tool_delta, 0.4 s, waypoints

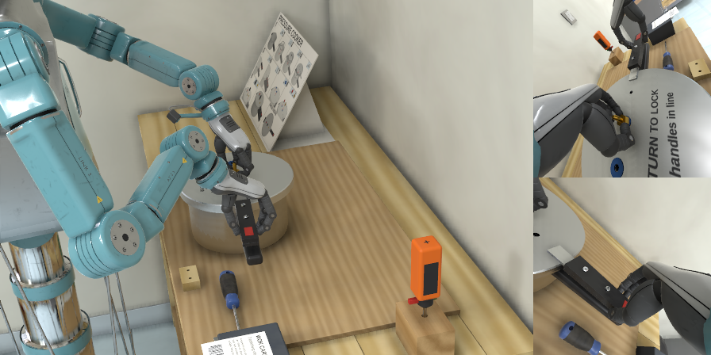R -96 836 1389, 0 100 0, 99 0 15, 27, tips 16 24 124, 21 65 125, 4 66 125. L -130 847 1630, -1 100 1, -74 -1 67, 7, tips 18 -32 106, 18 -63 108, 6 -43 68. Base. Camera 994, -3 46 88, 100 7 0

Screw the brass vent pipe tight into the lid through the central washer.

R500500500500500500485t502520495i500485495m500496499 L501497500501500579499t499500500i500502500m500500502
